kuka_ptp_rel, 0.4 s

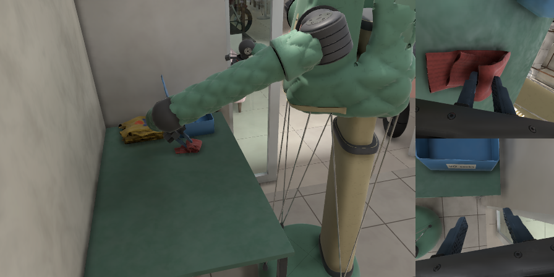R joints -35 32 30 142 38 -90 -21, 398 -511 223, 38 -7 -92, 44 -87 24, 60. L joints 68 10 -107 75 112 -72 -16, 619 -153 43, -59 -17 -79, -76 -23 61, 25. Torso joints 872. Base. Camera 303 1301 923, 12 -86 -50, -99 -10 -7

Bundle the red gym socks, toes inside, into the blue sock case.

L: PTP_REL {A1 1.49, A2 0.19, A3 -0.23, A4 -0.30, A5 1.57, A6 -0.77, A7 -0.71}
L: GRIP(28.2)
